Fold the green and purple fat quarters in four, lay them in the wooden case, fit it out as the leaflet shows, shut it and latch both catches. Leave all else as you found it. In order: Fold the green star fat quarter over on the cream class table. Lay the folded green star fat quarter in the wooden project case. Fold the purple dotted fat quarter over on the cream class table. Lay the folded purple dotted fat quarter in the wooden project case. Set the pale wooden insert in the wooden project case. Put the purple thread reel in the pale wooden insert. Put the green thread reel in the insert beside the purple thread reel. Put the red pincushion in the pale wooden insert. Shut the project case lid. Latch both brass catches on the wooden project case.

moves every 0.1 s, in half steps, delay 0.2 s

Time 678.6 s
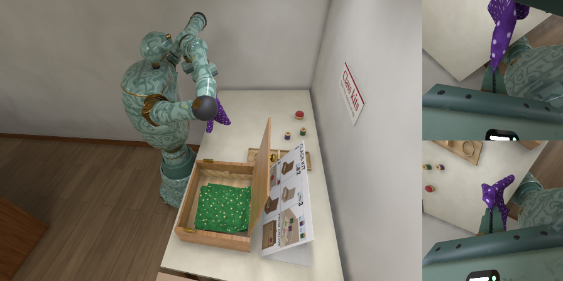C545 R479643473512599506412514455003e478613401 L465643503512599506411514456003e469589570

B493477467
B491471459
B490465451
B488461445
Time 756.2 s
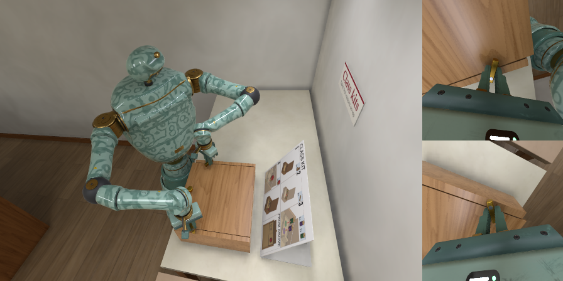C545 R451711337500600499404500471012e380648348 L469711418500600500423500564011e525646461

R501498497503564501500 L505500497500440500500
R501498497503560501500 L505500497500442500500
R498498497502538499500 L503500498500464500500
hold
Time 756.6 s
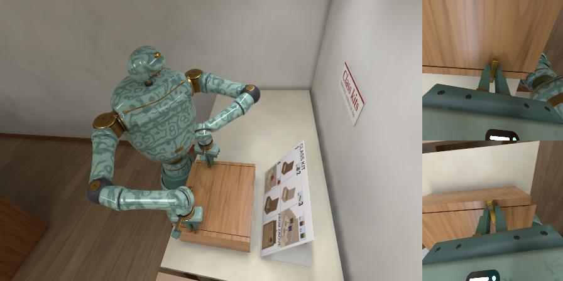C545 R453711337500600499401500515012e381650348 L470711417500600500403500524011e525643461

L500500500500498500500
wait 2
R493498497502506499518 L499500498500498500518
hold
L500500500
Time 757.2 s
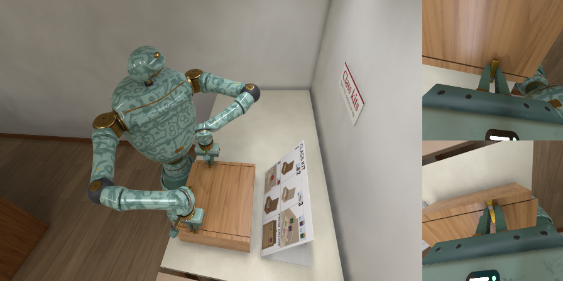C545 R453711337500600500402500520016e381651348 L470711417500600500402500519011e525643461

R501500502500500500500
R501494502 L501494502500502500500
R499470503500496500500 L497470499500504500500
R496444505500492500506 L493444497500508500506
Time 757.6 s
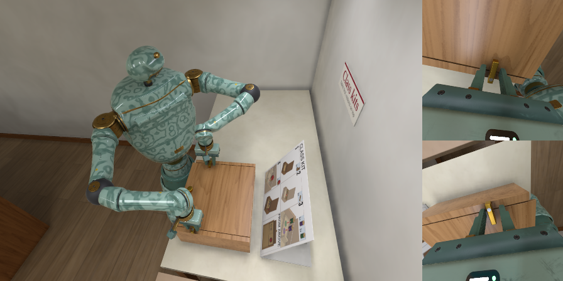C545 R452711336500600500402500522029e381651348 L470711417500600500402500518029e526643461

R495434510500484500500 L491434496500516500500
R493438516500478500506 L487438494500524500506
R490440518500470500500 L484440489500530500500
R489442521500466500507 L482442485500534500507
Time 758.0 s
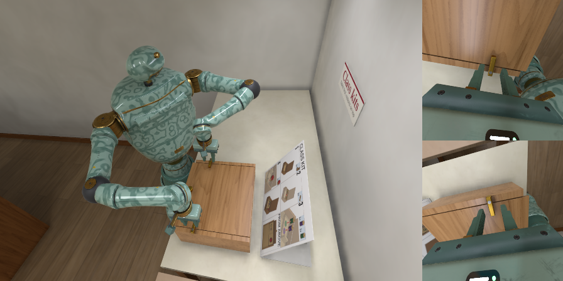C545 R452702337500600500401500516035e380645347 L469701416500600500403500525035e525636461

R487442522500462500500 L482444485502536499500
R488442523500462500506 L480444486502538499506e484478482
R487444522500462500500 L480444486500538500500
R489448521500464500500 L481448488500536500500
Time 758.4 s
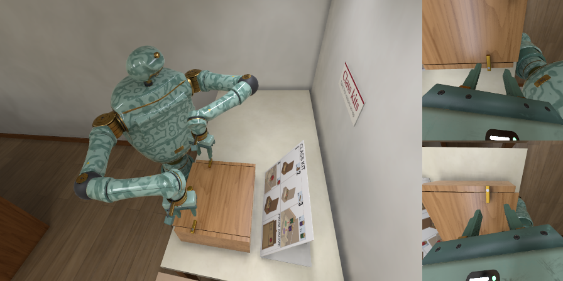C545 R449688342500600500401500488055e377636347 L465688413500600500413500550055e521628457

R492466514500478500500 L488466491500522500500
hold
L500500500
L501500502500500500500
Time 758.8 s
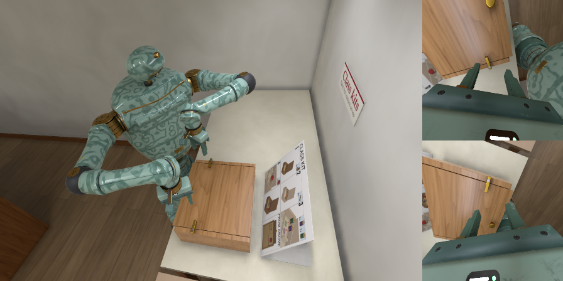C545 R448679345501600500405500469055e375631347 L462679411500600500425500566054e519625455

L499500503
R499498503500498500500
hold
R500498500500500500500
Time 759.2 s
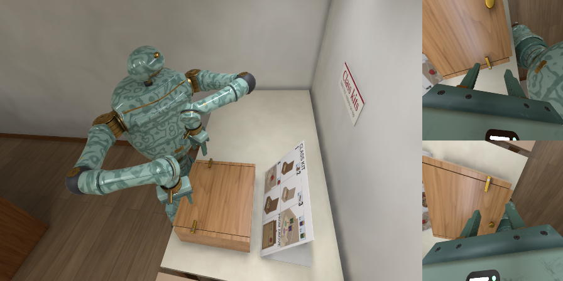C545 R448680345500600500405500469055e375631347 L462679411500600500425500567054e519625455

hold
hold
hold
hold
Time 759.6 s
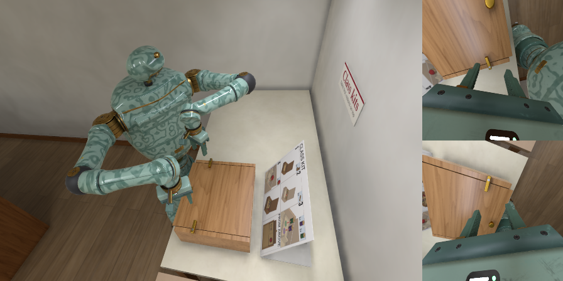C545 R448679345500600500405500469055e375631347 L462679411500600500425500567054e519625455

hold
hold
hold
hold
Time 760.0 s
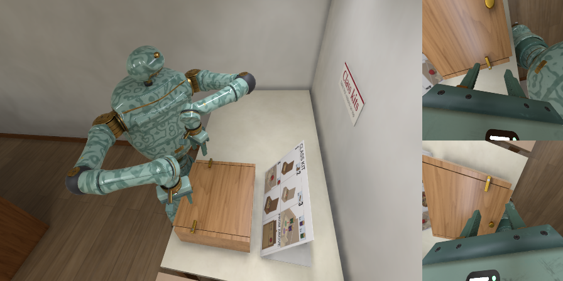C545 R448679345500600500405500469055e375631347 L462679411500600500425500567054e519625455

done
